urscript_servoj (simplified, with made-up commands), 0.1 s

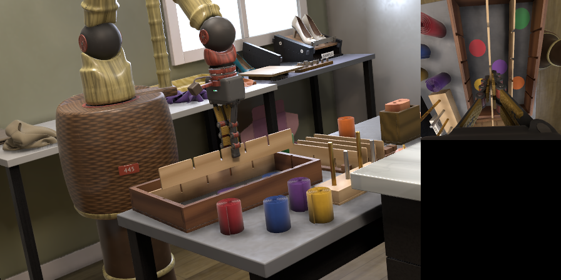R joints -20 20 42 74 0 44 -88, 607 211 119, -1 0 -100, -95 -31 1, 3. Torso joints 283. Camera 2051 -202 498, -95 24 -23, 27 95 -14
servoj([-0.3487, 0.3514, 0.7384, 1.2914, 0.0057, 0.7604, -1.5400])
rq_move(250)
set_torso([0.283])

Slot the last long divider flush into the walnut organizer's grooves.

servoj([-0.3467, 0.3589, 0.7424, 1.2890, -0.0022, 0.7492, -1.5456])
rq_move(255)
